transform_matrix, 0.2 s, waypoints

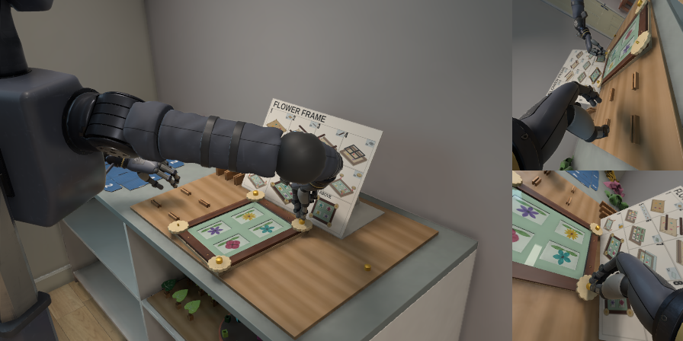R 472 -446 70, 0 0 -100, 72 69 0, 0, tips 15 40 125, 24 51 126, 6 51 126, -10 40 66, -21 39 59. L 500 2 76, 45 -36 -82, 4 92 -38, 48, tips 15 -15 124, 23 -78 125, 6 -79 125, -10 -40 66, -21 -39 60. Base. Camera -574 -769 748, 82 36 -44, 38 -93 -5
right matrix: -0.691 0.723 -0.004 0.472 0.723 0.691 0.004 -0.446 0.006 0.000 -1.000 0.070; gripper: 0.000; thumb: 0.015 0.040 0.125; index: 0.024 0.051 0.126; middle: 0.006 0.051 0.126; ring: -0.010 0.040 0.066; little: -0.021 0.039 0.059
left matrix: -0.892 0.044 0.451 0.500 -0.136 0.923 -0.359 0.002 -0.432 -0.381 -0.817 0.076; gripper: 0.048; thumb: 0.015 -0.015 0.124; index: 0.023 -0.078 0.125; middle: 0.006 -0.079 0.125; ring: -0.010 -0.040 0.066; little: -0.021 -0.039 0.060
base: 0.000 0.000 0.000

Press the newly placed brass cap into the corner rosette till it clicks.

right matrix: -0.691 0.722 -0.004 0.472 0.722 0.691 0.004 -0.446 0.005 0.000 -1.000 0.068; thumb: 0.016 0.048 0.121; index: 0.023 0.046 0.124; middle: 0.005 0.047 0.123; ring: -0.010 0.040 0.063; little: -0.021 0.040 0.057
left matrix: -0.892 0.044 0.451 0.499 -0.136 0.923 -0.359 0.002 -0.432 -0.381 -0.817 0.076; gripper: 0.049; thumb: 0.016 -0.014 0.124; index: 0.024 -0.079 0.125; ring: -0.010 -0.040 0.065
